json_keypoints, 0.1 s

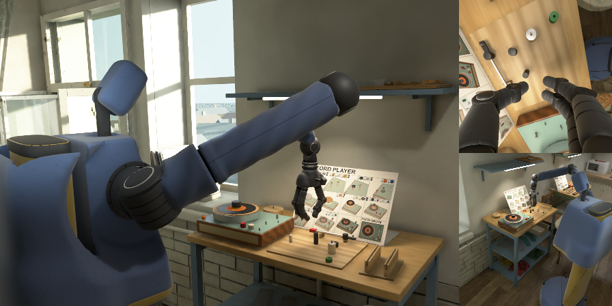R 798 -132 135, -1 0 -100, -98 20 1, 26, tips 0 -25 177, 15 23 178, -15 23 178. Base. Camera -401 -1168 623, 61 78 -15, 78 -62 -3
{"arm": {"points": [798.9, -131.5, 255.0, 819.9, -136.3, 134.8, 775.3, -127.2, 135.3], "thumb": [0.0, -24.8, 176.6], "index": [15.2, 23.2, 178.2], "middle": [-15.2, 23.2, 178.5]}, "base": [0.0, 0.0, 0.000]}

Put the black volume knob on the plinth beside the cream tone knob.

{"arm": {"points": [833.1, -177.2, 248.5, 853.4, -186.3, 128.5, 811.9, -170.3, 128.5], "thumb": [0.0, -23.9, 176.6], "index": [15.2, 23.0, 178.2], "middle": [-15.2, 22.8, 178.5]}}
